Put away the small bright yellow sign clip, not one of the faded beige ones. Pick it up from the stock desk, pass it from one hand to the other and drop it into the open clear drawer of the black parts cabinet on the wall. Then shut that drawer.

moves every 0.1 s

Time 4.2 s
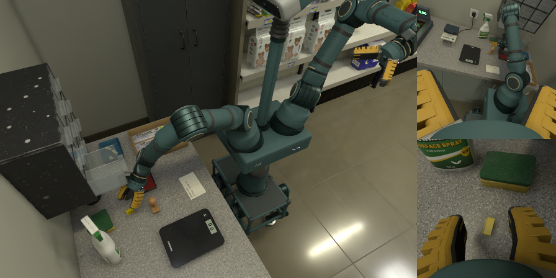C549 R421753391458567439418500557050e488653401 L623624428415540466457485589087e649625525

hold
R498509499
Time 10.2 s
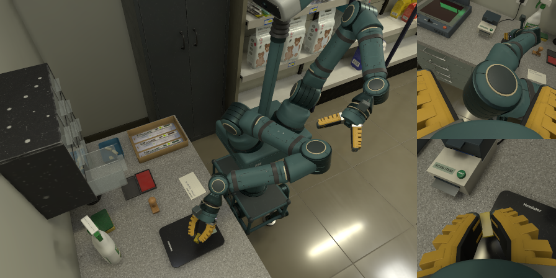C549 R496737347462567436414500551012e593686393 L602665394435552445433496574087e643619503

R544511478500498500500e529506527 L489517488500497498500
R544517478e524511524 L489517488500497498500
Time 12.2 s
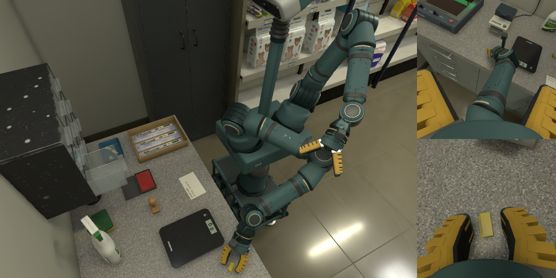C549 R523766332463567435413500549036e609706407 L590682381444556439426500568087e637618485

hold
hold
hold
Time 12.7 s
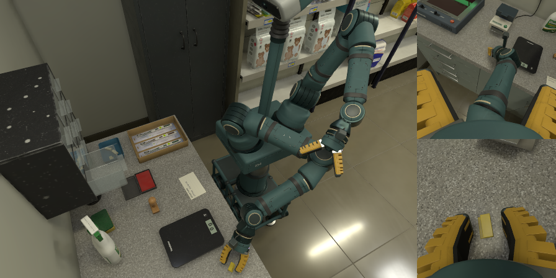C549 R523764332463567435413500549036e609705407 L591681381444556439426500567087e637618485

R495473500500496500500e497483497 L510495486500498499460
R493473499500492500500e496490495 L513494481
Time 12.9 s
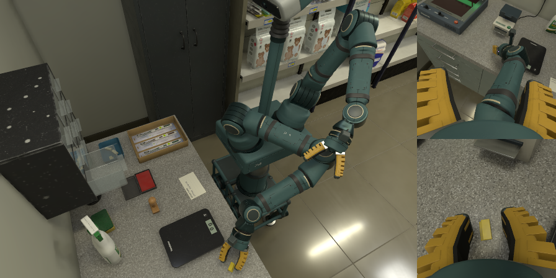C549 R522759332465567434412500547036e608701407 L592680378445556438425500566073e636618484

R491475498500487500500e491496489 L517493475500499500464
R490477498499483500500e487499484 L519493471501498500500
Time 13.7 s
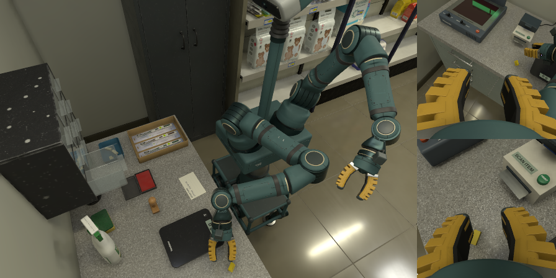C549 R514742331501565424400500499036e594697391 L606675354449558436422500562039e632622466

R488487499499481499500e468493476 L503502479500497500500
R488487498499481500500e469495478 L498504482500497500500
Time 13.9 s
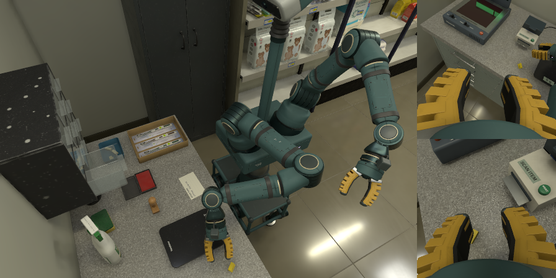C549 R511739331511565425401500485036e587696387 L606675350451558435421500561039e631623462

R487489499499481500500 L493507485501497499500
R487489499499481499500e465486481 L489510486
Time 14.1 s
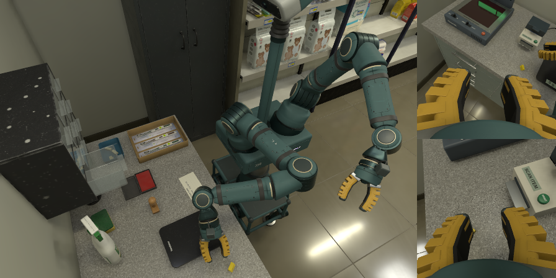C549 R508736331524564427405500469036e581695382 L605677346453559435419500559039e629624459

R487490499499481499500e464478484 L486512488500498499500
R487489499499481499500e461476486 L483516490500497500500
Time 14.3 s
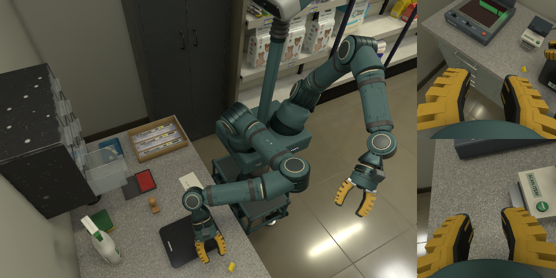C549 R506735331531564430409500459036e573691379 L603679344453559434419500558039e627626456

R487490499499481499500e462476489 L478519491500497500500
R486490499500481499500e461479491 L475522491501497500500
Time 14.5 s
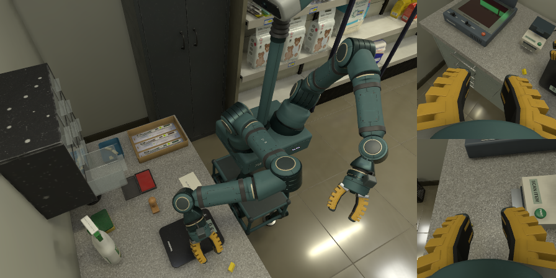C549 R503732331544563436417500444036e565686376 L597684341455560433417500556039e625627454

R486490498500481499500e461481493 L472526491501497499500
R486490499499482500500e462482495 L470527491500497499500
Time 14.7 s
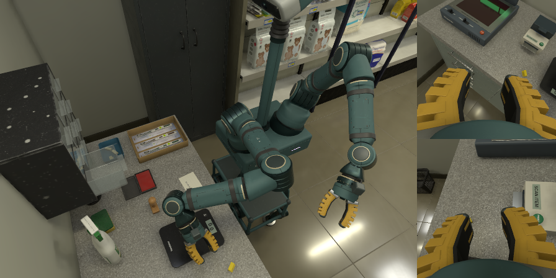C549 R500730330552563442425501434036e557682375 L591690339457560433416500554039e622628451

R485490499499481499500e461484496 L467530492500498499500
R485490499499481499500e461485498 L465532493501498500500
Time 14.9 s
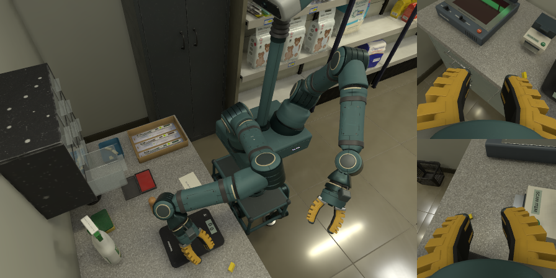C549 R498728330558562447433500426036e549678374 L586695338458561432415501553039e619630447

R484491499500481499500e462489499 L463534493501497500500
R484490499500481500500e463489501 L461535494
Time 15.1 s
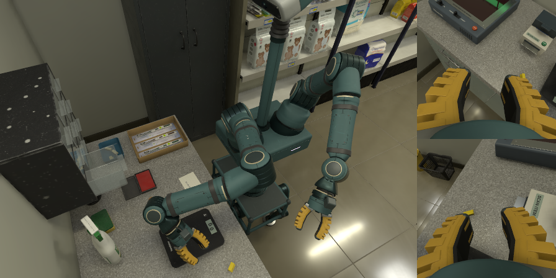C549 R493726330567561458447501415036e541676374 L576704336460561432414500551039e616633443

R483490499500482499500e462491502 L459537495500498499500
R482490498499482499500e462493503 L459538496500497499500
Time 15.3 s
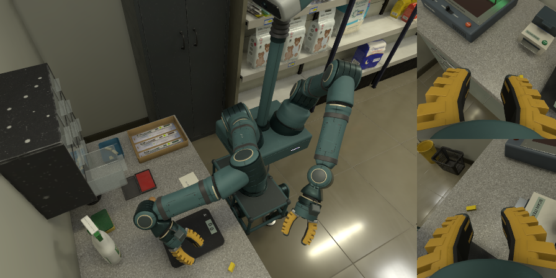C549 R490724330572561467458501409036e533674374 L567711335461562432413501550039e613637438

R482491499499483499500e462493505 L457539496
R484492499500485499500e464492507 L458538496500498500500
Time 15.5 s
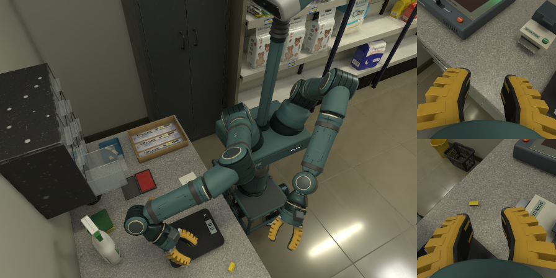C549 R487722329575560474467500406036e525672375 L560717335462562431413501549039e610642433

R486493499500488499500e468493508 L458539498501498500500
R487493499500491500500e473494508 L458538499501498500500
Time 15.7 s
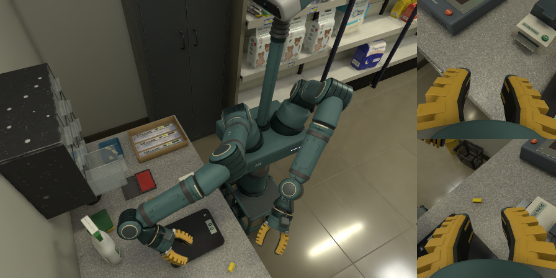C549 R483721329578560482478501403036e518671377 L550728334464563431412500547039e607649428

R489495499500493500500e479496507 L459536499500498500500
R493496499500495500500e484498505 L462534499
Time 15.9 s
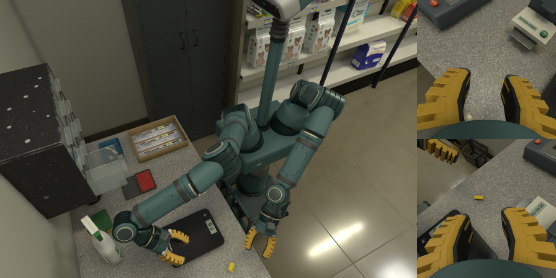C549 R481719329579560486482501402036e513670379 L541735334464563431411500546039e602655424

R496497500 L466531499500499500500
R498499500500499500500 L469529500501499500500
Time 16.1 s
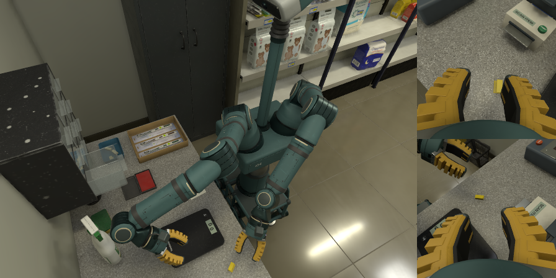C549 R480719329579560487483501401036e511670379 L534742334465563431411500545039e596661421

R500500500 L474522500500499500500
L478520501
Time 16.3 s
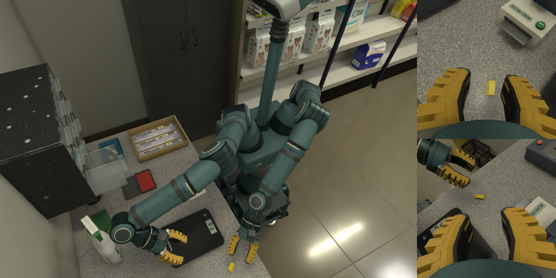C549 R480719329579560487484501401036e511670379 L529747334466563431411500545039e592666420

L485514501
L491509500
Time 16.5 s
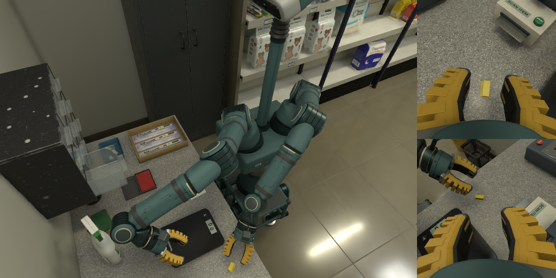C549 R481719329579560487484501401036e511670379 L526749334466563430411500545039e589669419

L495504500
hold
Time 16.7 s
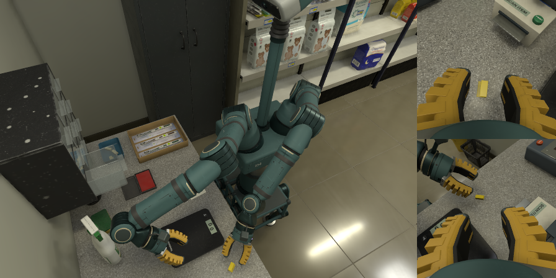C549 R481719329579560487484501401036e511670379 L525750334465563430411500545039e588670419

hold
hold
L500507499
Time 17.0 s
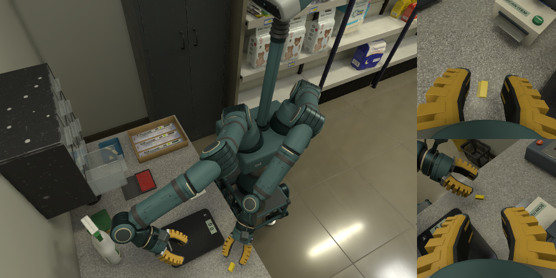C549 R481719329579560487484501401036e511670379 L525750334465563430411500545039e588670419

L500515498
L500523497
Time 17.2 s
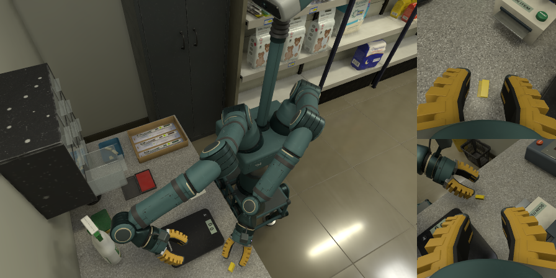C549 R481719329579560487484501401036e511670379 L525753334466563430411500545039e589673418

L499525497
L499523497
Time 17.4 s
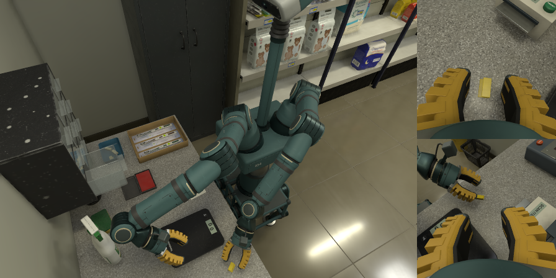C549 R481719329579560487484501401036e511670379 L525758333466563430411500545039e589677416

L499519498
L500514499
